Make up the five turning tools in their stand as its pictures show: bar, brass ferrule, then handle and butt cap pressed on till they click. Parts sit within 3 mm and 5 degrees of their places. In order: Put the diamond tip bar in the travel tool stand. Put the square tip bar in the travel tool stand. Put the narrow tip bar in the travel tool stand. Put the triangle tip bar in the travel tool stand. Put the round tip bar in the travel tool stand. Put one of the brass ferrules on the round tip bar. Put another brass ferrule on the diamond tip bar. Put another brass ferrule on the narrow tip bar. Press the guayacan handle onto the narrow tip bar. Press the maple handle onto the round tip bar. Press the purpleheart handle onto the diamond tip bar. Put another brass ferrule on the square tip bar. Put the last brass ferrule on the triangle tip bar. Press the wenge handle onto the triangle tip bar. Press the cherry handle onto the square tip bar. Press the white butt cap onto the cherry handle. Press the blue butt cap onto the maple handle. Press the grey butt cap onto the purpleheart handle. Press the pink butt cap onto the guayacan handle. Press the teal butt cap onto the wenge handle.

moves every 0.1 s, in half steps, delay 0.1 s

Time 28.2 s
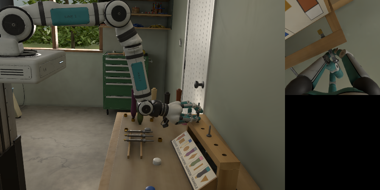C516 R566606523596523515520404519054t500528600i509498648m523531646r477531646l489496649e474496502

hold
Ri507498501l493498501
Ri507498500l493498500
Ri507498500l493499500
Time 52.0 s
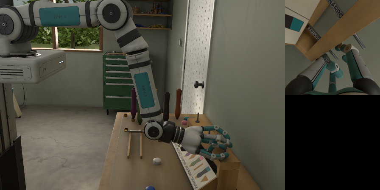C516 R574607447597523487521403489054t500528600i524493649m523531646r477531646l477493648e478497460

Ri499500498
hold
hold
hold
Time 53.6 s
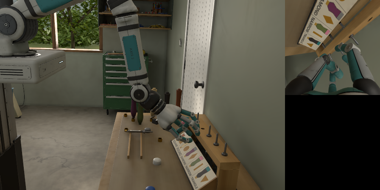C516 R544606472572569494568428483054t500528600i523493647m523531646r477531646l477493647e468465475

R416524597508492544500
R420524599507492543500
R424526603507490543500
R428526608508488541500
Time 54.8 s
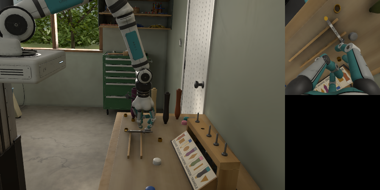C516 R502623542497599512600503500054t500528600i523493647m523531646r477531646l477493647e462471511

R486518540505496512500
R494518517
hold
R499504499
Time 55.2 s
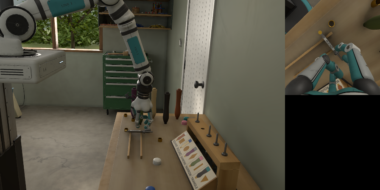C516 R500627547491599513600509502054t500528600i523493647m523531646r477531646l477493647e462476514

R499500499
R499498499
R499496499500498500500
hold
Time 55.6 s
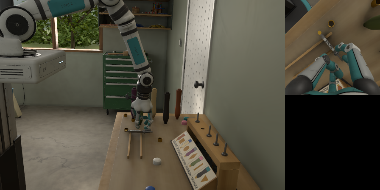C516 R500627547491599513600509502054t500528600i523493647m523531646r477531646l477493647e463476514

hold
R500510497
R500522497501500499500
R500532500
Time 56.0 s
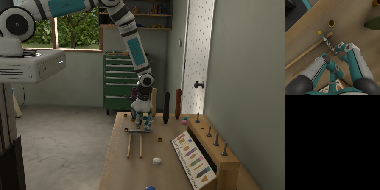C516 R500630547491599514600509503054t500528600i523493647m523531646r477531646l477493647e463478514

R500534503
R497530503
R497522500
R497514500
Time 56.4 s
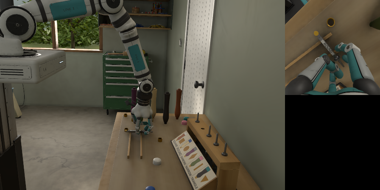C516 R501636548491599514600508503054t500528600i523493647m523531646r477531646l477493647e465484516

R499508499
hold
R499498499
hold
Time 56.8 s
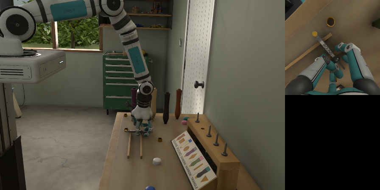C516 R501638548491599514600508503054t500528600i523493647m523531646r477531646l477493647e465485516

hold
Ri493502500l507502500
hold
Ri493502500l507502500
Ri493502500l507502500
Ri493502499l507502499
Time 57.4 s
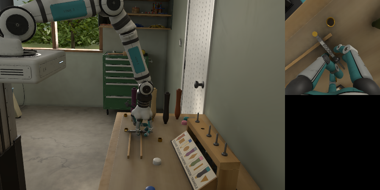C516 R501638548491599514600508503054t500528600i517495647m523531646r477531646l484495647e465485516

Ri493502499l507502499
Ri494502499l506502499
Ri493502499l507502499
Ri493502499l507502499
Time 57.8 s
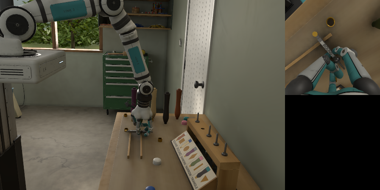C516 R501638548491599514600508503054t500528600i512497648m523531646r477531646l489497648e465485516

Ri492501498l508502498
Ri489502496l510503496
Ri486502493l512503493
R499500499i486501493l510501494
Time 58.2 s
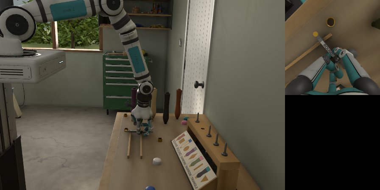C516 R501637548491599514600508503054t500528600i511497649m523531646r477531646l490498649e465485516

R499492499
R500480497
R507458493500500494500
R515440486500502489500
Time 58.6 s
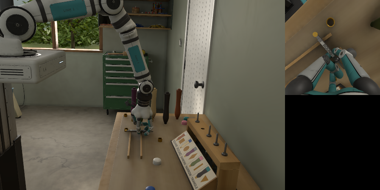C516 R501635548492599514600508503054t500528600i510497649m523531646r477531646l489497649e464481515

R533422477502502479500
R554414470503502468500
R575410466503504453500
R589412467505504444500
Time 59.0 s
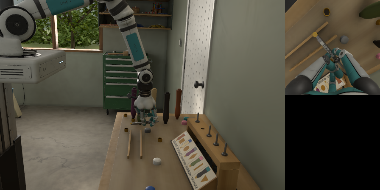C516 R511619543511598515599488501054t500528600i510497649m523531646r477531646l489497649e460466509

R596412468504502439500
R596414468502500438500
R596416463501502436500
R598418461501504436500
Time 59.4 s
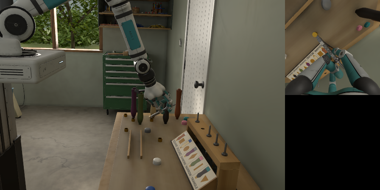C516 R533600537552583518585447499054t500528600i510497649m523531646r477531646l489497649e456457504

R594432457500506438500
R591448448497508440500
R583468437495508442500
R572486425495510445500
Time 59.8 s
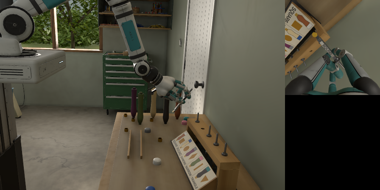C516 R554586528584553514554416497054t500528600i510497649m523531646r477531646l489497649e461462501

R556500416492512447500
R543506414491512452500
R528520425493510460500
R515530443494508470500
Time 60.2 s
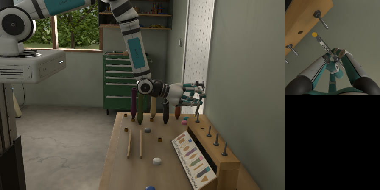C516 R567585510598520505520402499054t500528600i509497649m523531646r477531646l489497649e471479496

R504530466496506481500
R499522484
R497510494
hold
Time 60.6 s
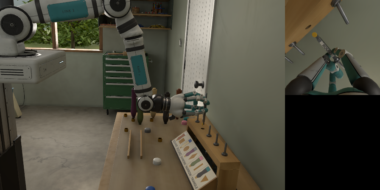C516 R568590504600509502509400500054t500528600i509497649m523531646r477531646l489497649e474488495

hold
hold
hold
hold
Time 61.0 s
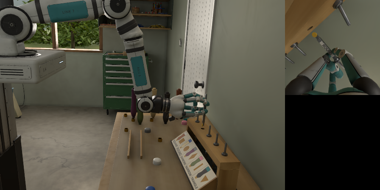C516 R568591504600509502509400500054t500528600i509497649m523531646r477531646l489497649e474488495

R497504497502500496500
R496508496503500494500
R496514496502500496500
R497514497
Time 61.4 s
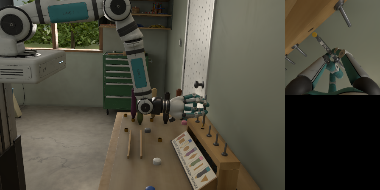C516 R568592504600507502507400499054t500528600i509497649m523531646r477531646l489497649e475491495

R496518498
R497520500
R499528499
R497538497
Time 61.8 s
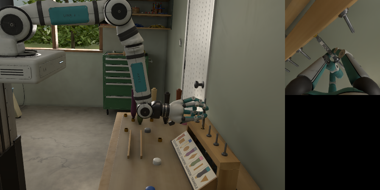C516 R568597504600506502506400499054t500528600i509497649m523531646r477531646l489497649e476497495

R497538497
R497534497
R497524497
R497516497
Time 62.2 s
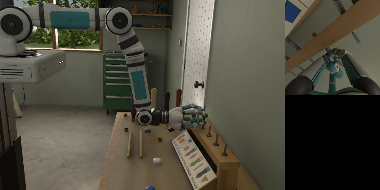C516 R568605504600506502506400499054t500528600i509497649m523531646r477531646l489497649e476504495

hold
hold
hold
Ri507498501m495493501r505493501l493498501
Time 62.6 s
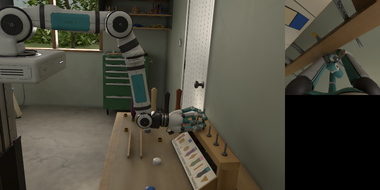C516 R568607504600506502506400499054t500528600i509497649m523531646r477531646l489497649e477505495

hold
Ri507498501m495493501r505493501l493498501
Ri507498500m496494499r504494499l493498500
Ri507499500l493498500
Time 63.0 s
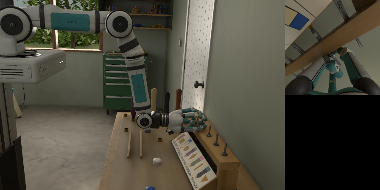C516 R568607504600506502506400499043t500528600i516494650m518525648r482525648l482495650e477505495

Ri507498500l495498499
Ri506498500l497499499
Ri503499499l500499498
Ri501499498
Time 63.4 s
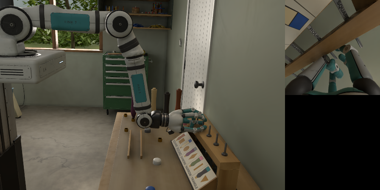C516 R568606504600506502506400499038t500528600i523493649m516522647r484522647l477493649e477505495

Ri500500498l500500498
hold
Ri500500499
hold
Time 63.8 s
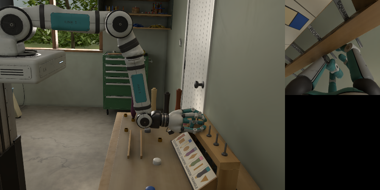C516 R568607504600506502506400499038t500528600i523492647m516522646r484522646l477493647e477505495

hold
hold
hold
hold
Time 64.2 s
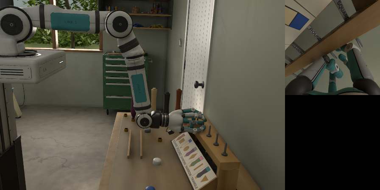C516 R568607504600506502506400499038t500528600i523492647m516522646r484522646l477493646e477505495

R497490500t500500501
R491482502501500501500
R481472512501502507500t500501500
R467466520501504516500t500500499
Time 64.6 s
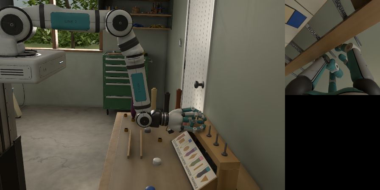C516 R567604504600508502508400499038t500528601i523492647m516522646r484522646l477493646e476500496

R448474535502506526500t500500499
R432490544502508531500
R423510552503508535500
R417530555503510538500t500500502
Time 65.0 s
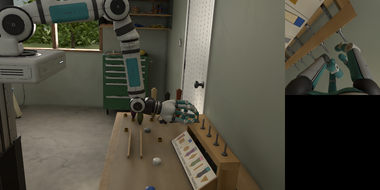C516 R555602513596527497527404497038t500528600i523492647m516522646r484522646l477493646e470485506

R416548556503510541500t500500501
R417562558503510541500t500500499
R421570554503510538500t500500499
R427574548503508535500
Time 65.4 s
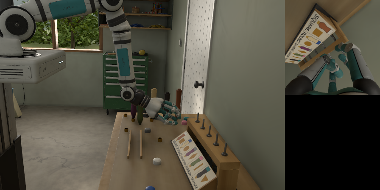C516 R537614525584553492553415493038t500528600i523492647m516522646r484522646l477493646e462482518

R442566537502506528500
R459554527501504521500
R475538515501502513500t500500501
R488522505
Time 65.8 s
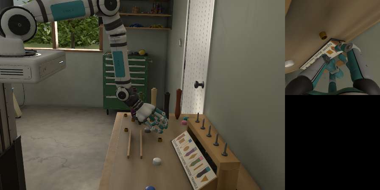C516 R526628533572568489567427490038t500528600i523492647m516522646r484522646l477493646e460487524

R496508498501500501500t500500499
Rt500500499
hold
hold
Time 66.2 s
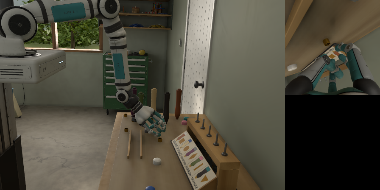C516 R525630533571569489568428489038t500528600i523492647m516522646r484522646l477493646e460488524

hold
Rt500500501
R499500499
R500508497t500500499
R503516497t500500499
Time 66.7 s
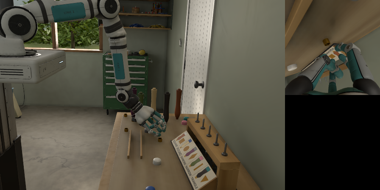C516 R526630533571569489568428489038t500528601i523492647m516522646r484522646l477493646e460489524

R503524497
R499528499
R497526497
R499520499t500500502
